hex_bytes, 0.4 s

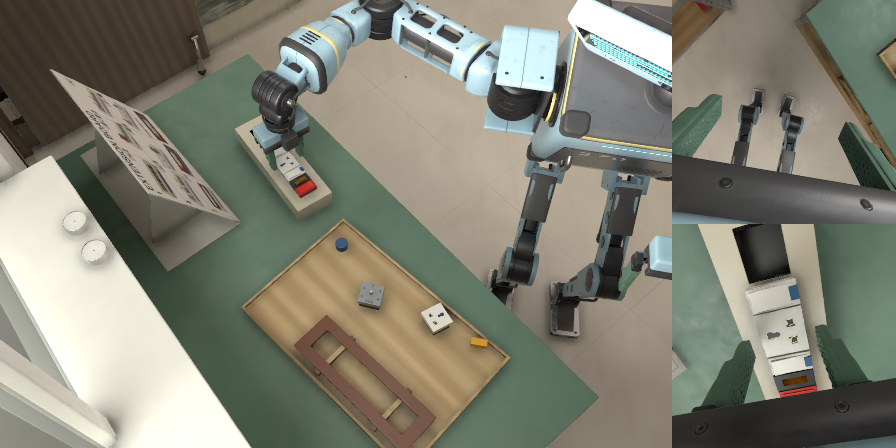R -161 1124 870, -1 100 1, 83 0 55, 58. L 487 944 441, 0 100 0, -97 0 23, 110. Base. Camera 1204, -4 85 52, 100 4 0

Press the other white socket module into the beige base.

40E8606EE8077F7828798800800800800800800000800800800
